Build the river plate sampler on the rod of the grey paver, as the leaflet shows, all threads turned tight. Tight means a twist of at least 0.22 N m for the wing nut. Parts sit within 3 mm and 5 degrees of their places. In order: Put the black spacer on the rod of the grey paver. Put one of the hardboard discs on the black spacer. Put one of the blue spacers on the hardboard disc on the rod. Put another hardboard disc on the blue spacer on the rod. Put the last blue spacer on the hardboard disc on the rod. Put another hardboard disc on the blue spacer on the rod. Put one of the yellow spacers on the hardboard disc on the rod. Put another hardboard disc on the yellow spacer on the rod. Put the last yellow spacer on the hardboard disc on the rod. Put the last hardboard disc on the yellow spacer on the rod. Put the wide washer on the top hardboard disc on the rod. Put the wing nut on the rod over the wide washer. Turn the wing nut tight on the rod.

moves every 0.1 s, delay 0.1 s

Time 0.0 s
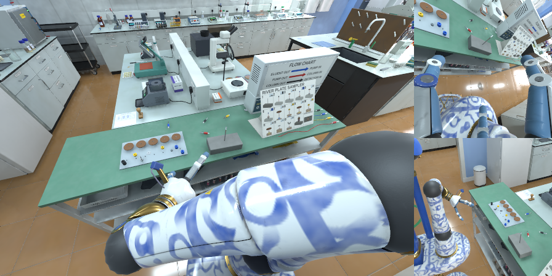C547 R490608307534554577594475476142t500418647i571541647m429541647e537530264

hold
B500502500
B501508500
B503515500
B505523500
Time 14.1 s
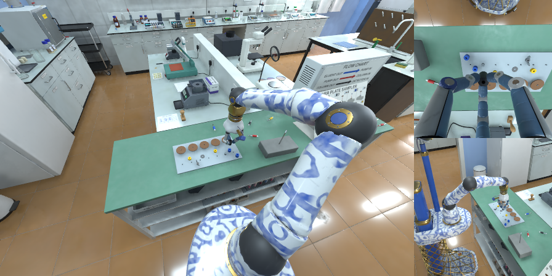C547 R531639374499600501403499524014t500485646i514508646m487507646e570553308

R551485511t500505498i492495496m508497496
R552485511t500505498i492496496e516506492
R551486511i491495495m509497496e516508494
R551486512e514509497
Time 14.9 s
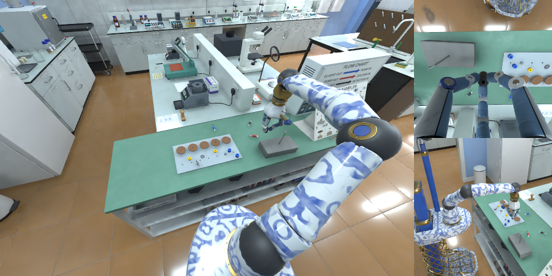C547 R575627384498600501403498523014t500485646i514507646m487507646e584559303

R552492512e508517511
R550496511e506518514
R547499511e504519516
R536503509e503517514
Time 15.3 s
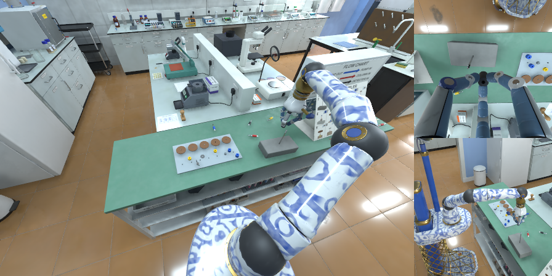C547 R597623389498600502403498523014t500485646i514507646m487507646e587567307

R521509505e503512508
R508509502
hold
R500501501
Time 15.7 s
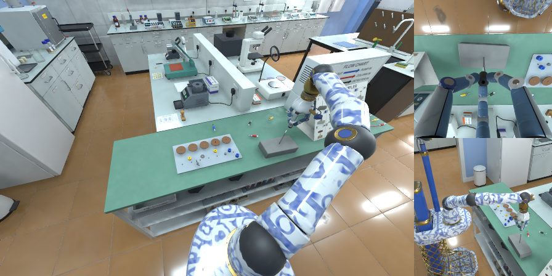C547 R605626391498600502403498523014t500485646i514507646m487507646e589572311

hold
hold
hold
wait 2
R499504501
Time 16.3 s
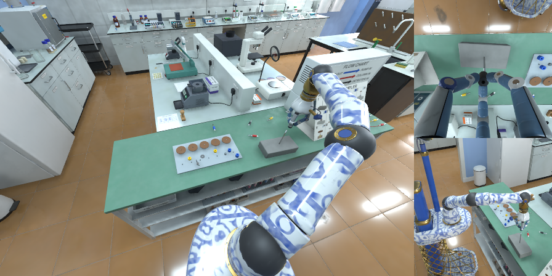C547 R606626391499600503403498523014t500485646i514507646m487507646e589572311

R498508501499500499500
R497511502498500499500
R497513503
R499511502499501499500
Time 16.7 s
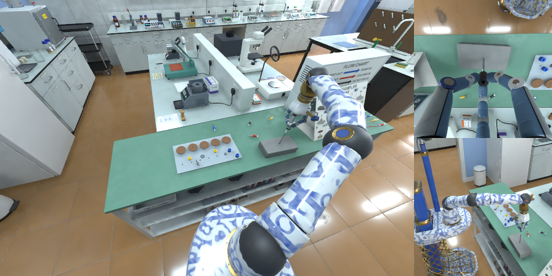C547 R605630392500600501403500523014t500485646i514507646m487507646e589573312

R500507501
R499504500500500500500m508497496
R499504500
hold
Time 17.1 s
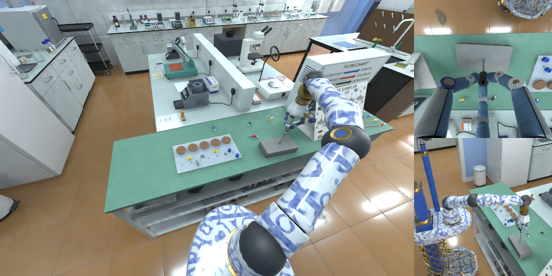C547 R604633393500600500403500524014t500485646i514507646m487507646e589574313

hold
hold
R500506499
R500514499
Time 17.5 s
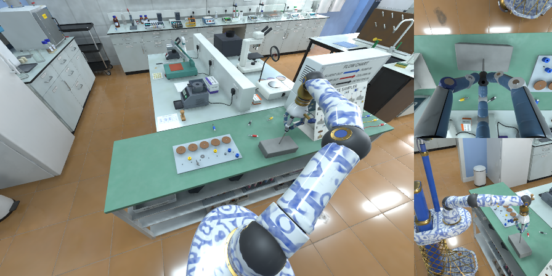C547 R604634393500600500403500524014t500485646i514507646m487507646e589575313

R501524500
R500532500
R500536500
R500538499t501506497i490496495e510515500
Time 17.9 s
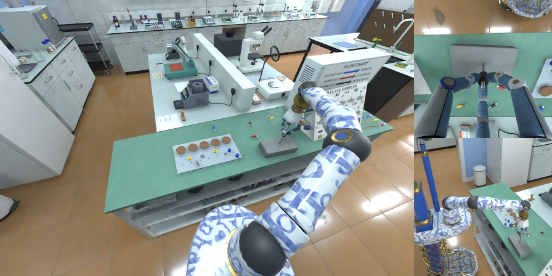C547 R604645393500600500403500524014t500485646i514507646m487507646e591577312

R500535499
R499529500
R499520500t501506497i490494495m509496496
R500510500t501507497m510495495
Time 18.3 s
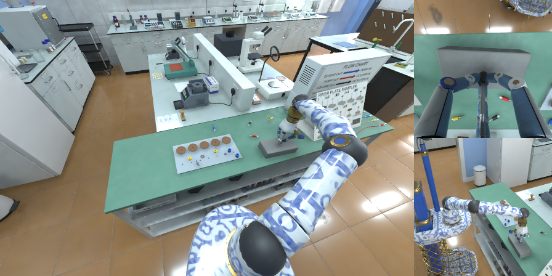C547 R604660393500600500403500524014t500485646i513508645m487507646e594583313

R500504499t501507497i489494495m511495495
Rt501507497
hold
Rt501507497i490494495m510497495
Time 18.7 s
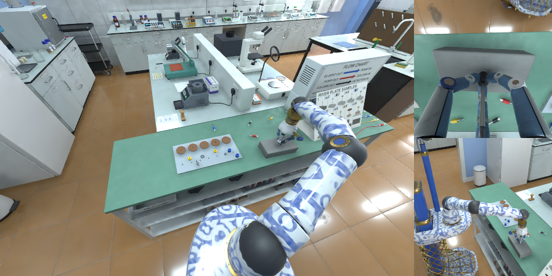C547 R604662392500600500403500524014t500485646i513508646m487507646e594584313

Rt500505498i493496497m508498497
Rt500502499i497499499m503499499
R500499500t500499500i501500500m499500500
R500498500t500499500i501501500m499501500
R500497500t500498500i501501500m499501500
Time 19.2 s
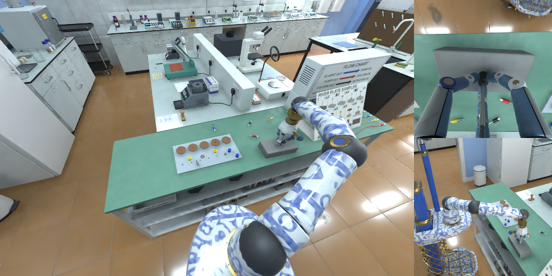C547 R604661393500600500403500524017t500484646i514509646m485507647e594584313

R500492500t500498500i502501500m498501500
R500483500t500494500i505503500m495503500
R500469500t500489500i510505500m490506500
R500456500t500484500i514508500m486509500
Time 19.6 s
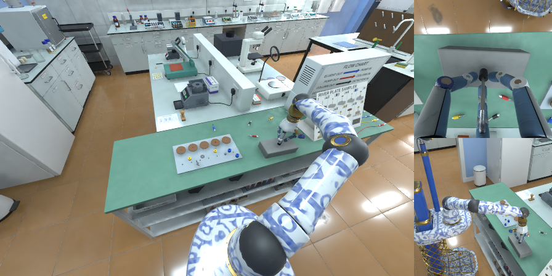C547 R604656392500600500403500524025t500479646i518511646m482509647e594582313

R498449500t500482500i516509500m484510500e491485499
R492450502t500487500i513507500m488508500e489486502
R476466505499499500500e487487504
R458484509t500497500
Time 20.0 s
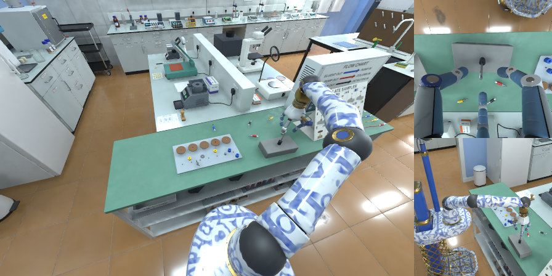C547 R602635393500600501403500524063t500460646i534520646m466519647e590575312

R449500510500498500500
R447509511
R449515510500498501500
R449518510e488504513
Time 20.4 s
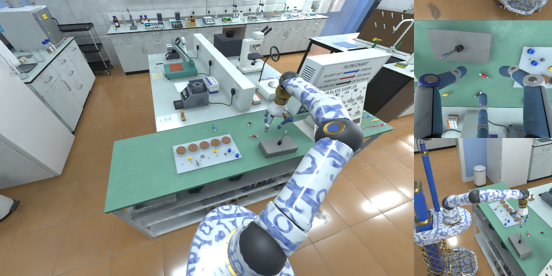C547 R580636397501600500402501521067t500458646i536521646m464521647e583571316

R449519510500498501500e487506515
R449519510e485506516
R449519510500498501500e483506517
R449518510e481508518
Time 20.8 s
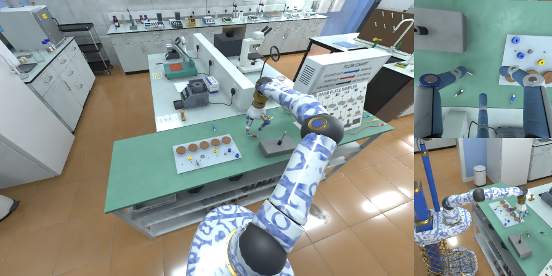C547 R558644402500600500402500519067t500458646i536521646m464521647e577573322

R450518510500499500500e479510518
R451520509501498500500
R457524508
R466527506500498501500
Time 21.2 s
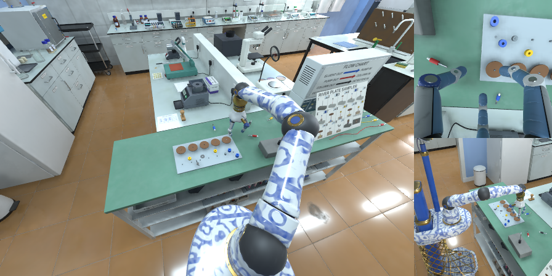C547 R537653406500600500401500517067t500458646i536521646m464521647e568577331

R481525504
R493519501
R499509500501500500500
hold
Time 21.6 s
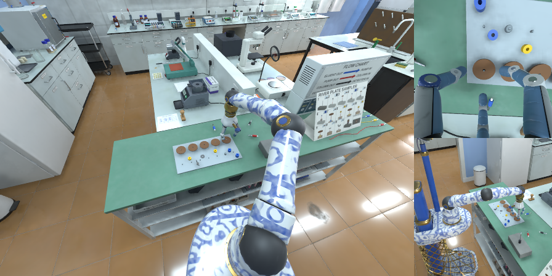C547 R529663407500600500401500515067t500458646i536521646m464521647e563582336

R500500500
hold
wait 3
R499507499
R499514499
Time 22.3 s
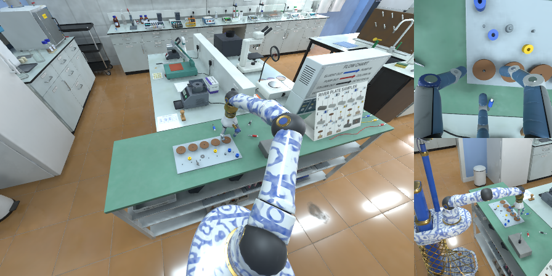C547 R529663407500600500401500515067t500458646i536521646m464521647e563582336

R499520500
R499521500
R500518499e502511504
R500512500
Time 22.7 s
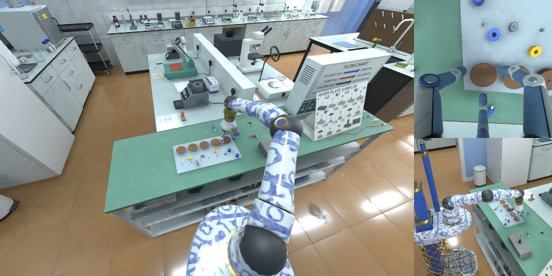C547 R529671407500600500401500516067t500458646i536521646m464521647e563585337

R500505500
hold
hold
R500500500t500502500i498499500m503498500
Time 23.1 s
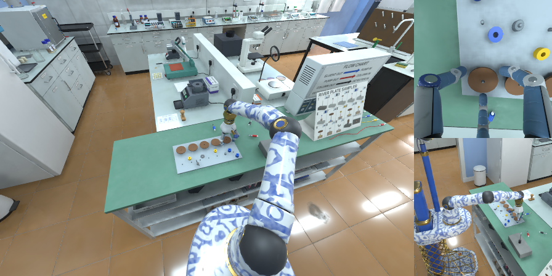C547 R529674407500600500401500515067t500458646i536521646m464521647e563587338

Rt500505500i496498500m504497500
Rm505497500
Rt500505500i496498500m505497500
Rt500505500i496498500m504498500
Ri496498500
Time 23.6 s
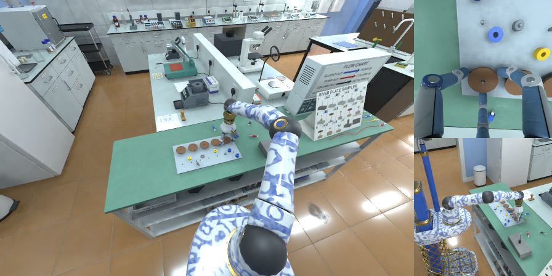C547 R529674407500600500401500515058t500463646i533519646m469518647e563587338

Rt500503499i495497499m506497498
Rt500510497i486491495m516491494
R500499500t500516494i479488491m523487490
R500495500t500514495i482490493m519489492
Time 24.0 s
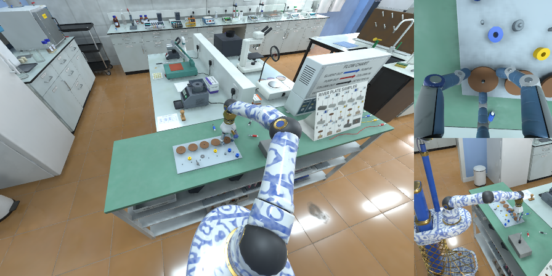C547 R529674407500600500401500515052t500466646i530517646m471517646e563587337

R500489500t500513496i484491494m517490493
R501477500t500512497i485492495m516491494
R504467499t500511497
R515461496
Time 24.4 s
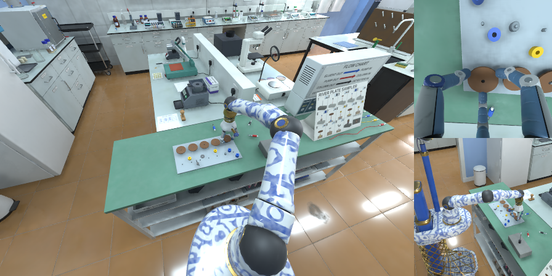C547 R529669407500600500401500515051t500466646i530517646m472516646e563585336

R528460495501501501500i486492496m515492495e518480482
R540467492502501501500t500511497e526482478
R548474491502502501500e527484475
R551477490502502501500t500510497i487493496m514492495e526487474
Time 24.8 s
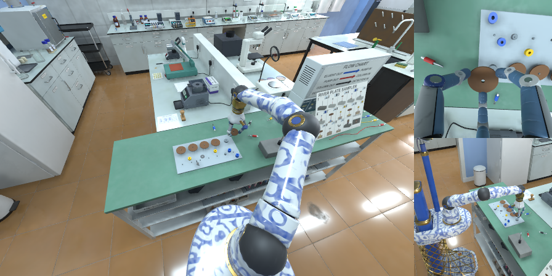C547 R540653405499600503401499516051t500466646i530517646m472516646e570576329

R551477490502501501500e524489474
R551477489503501501500e523490475
R551478490503502501500m513493496e520492476
R550479490502502501500e518495478
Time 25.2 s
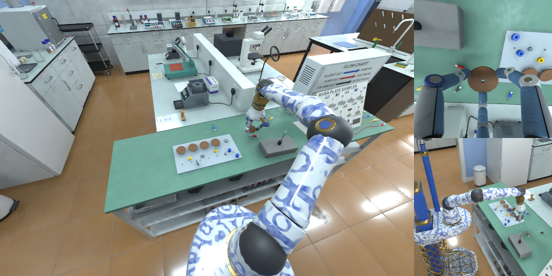C547 R562643400498600507402496518051t500466646i530517646m472516646e581571317

R551479490502502500500e516496480
R552483489502502500500e516499481
R553488489502502501500
R551494490503502501500
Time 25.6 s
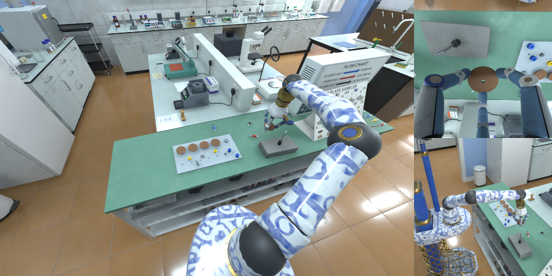C547 R584634396497599511402494521051t500466646i530517646m471516646e589569308

R545499490
R531506493502501500500
R516510497
R506508499
